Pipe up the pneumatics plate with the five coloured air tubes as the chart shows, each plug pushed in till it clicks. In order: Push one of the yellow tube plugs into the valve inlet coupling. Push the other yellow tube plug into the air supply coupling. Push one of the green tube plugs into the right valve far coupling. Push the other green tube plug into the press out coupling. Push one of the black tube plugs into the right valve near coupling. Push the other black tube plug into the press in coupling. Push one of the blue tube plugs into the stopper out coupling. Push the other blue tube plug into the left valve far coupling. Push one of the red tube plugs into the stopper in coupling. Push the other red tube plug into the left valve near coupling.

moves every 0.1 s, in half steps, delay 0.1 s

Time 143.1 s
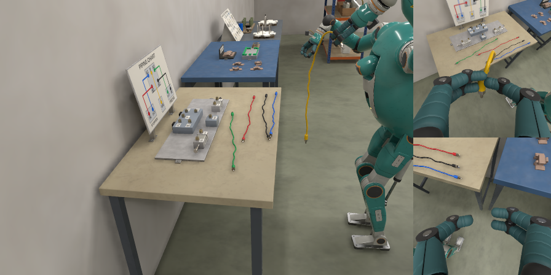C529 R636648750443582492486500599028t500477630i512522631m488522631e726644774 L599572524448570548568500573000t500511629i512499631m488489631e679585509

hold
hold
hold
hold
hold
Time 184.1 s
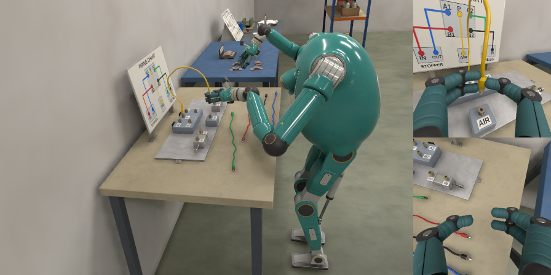C529 R539648722443582493486499599028t500477630i512522631m488522631e629644746 L490652625421517558559497581006t500512628i512491631m488488630e553664521

L497538507e519520504
L498520502e516516507
L498506500e509508504
Le502502502
hold
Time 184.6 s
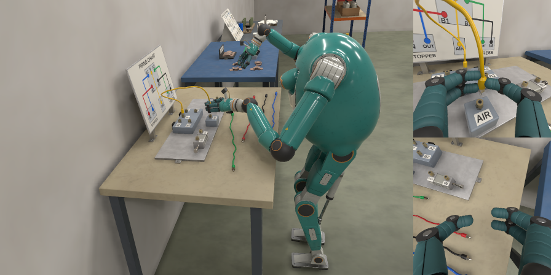C529 R539648722443582493486499599028t500477630i512522631m488522631e629644746 L490662627422515560560496580006t500512628i512491631m488488630e559670523

hold
hold
hold
L500506500498500500500
L500512502
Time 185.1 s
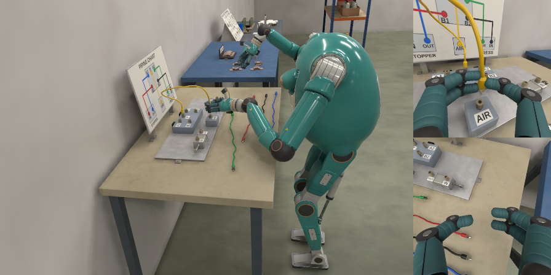C529 R539648722443582493486500599028t500477630i512522631m488522631e629644746 L490662627422515560560496580006t500512628i512491631m488488630e559670523

L498520502
L498524502498500500500
L498524502
L500522500
L500520500
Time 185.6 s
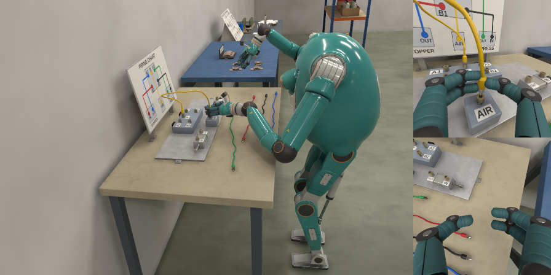C529 R539648722443582493486500599028t500477630i512522631m488522631e629644746 L489668627422516560560498580006t500512628i512491631m488488630e561672524

L500520500
L498524500
L498530500497500497500
L498536500e502502500
L498544500497500495500
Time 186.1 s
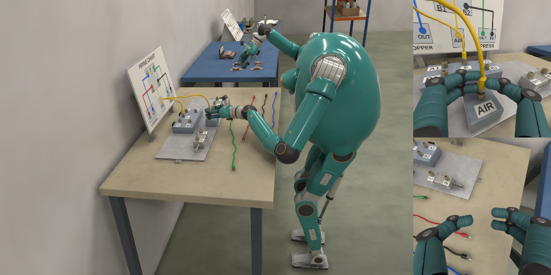C529 R539648722443582493486499599028t500477630i512522631m488522631e629644746 L489671627422516560561498579006t500512628i512491631m488488630e564674524

L498544500
L498542500
hold
hold
L498542500
hold
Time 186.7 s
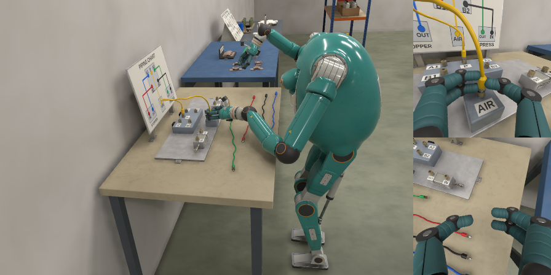C529 R539649722443582493486500599028t500477630i512522631m488522631e629644746 L489672627422516561561498579006t500512628i512490631m488488630e563673524

L498540500
L498530500
L500520500499498496500
L500508498500498500500
L502498498
L502496500
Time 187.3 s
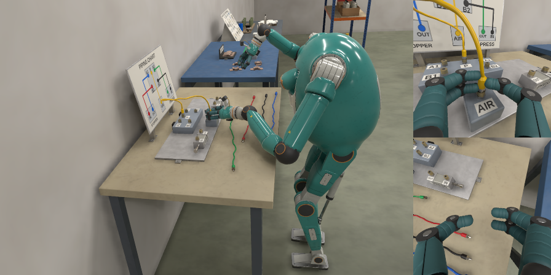C529 R539649722443582493486500599028t500477630i512522631m488522631e629645746 L489672627422517560560498580006t500512628i512491631m488488630e563674524

hold
hold
hold
R496498491500494498500 L500498500m500518490
R487490478501488496500 Lt500487491i500512492m500512493
